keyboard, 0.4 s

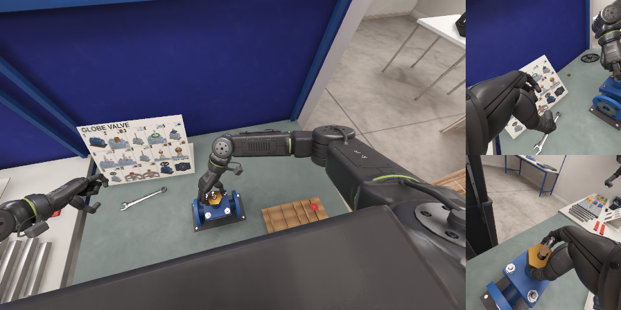R -65 600 193, 20 94 -29, -84 1 -54, 45, tips 13 10 105, 20 67 105, 5 67 105, -8 35 47, -18 35 43. L -363 477 160, 39 92 9, -11 14 -98, 25, tips 13 -13 90, 13 -66 91, 6 -36 62, -8 -33 56, -18 -33 50. Base. Head -13 58. Camera 798, 0 85 53, 100 0 0

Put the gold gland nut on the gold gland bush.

R> f6 x15
